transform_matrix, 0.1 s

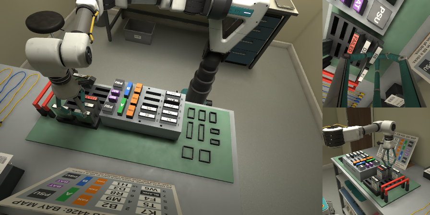R 566 -565 934, 0 -1 -100, 100 -2 0, 8, tips 0 -16 198, 4 7 196, -4 7 196. Base. Camera 870 -250 1538, -56 -1 -83, -16 98 10
matrix: 0.019 1.000 -0.003 0.566 1.000 -0.019 -0.006 -0.565 -0.006 -0.002 -1.000 0.934; gripper: 0.008; thumb: 0.000 -0.016 0.198; index: 0.004 0.007 0.196; middle: -0.004 0.007 0.196
base: 0.000 0.000 0.000

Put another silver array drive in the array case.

matrix: 0.019 1.000 -0.001 0.566 1.000 -0.019 -0.006 -0.565 -0.006 -0.001 -1.000 0.948; gripper: 0.038; thumb: 0.000 0.019 0.183; index: -0.025 -0.016 0.177; middle: 0.024 -0.016 0.178
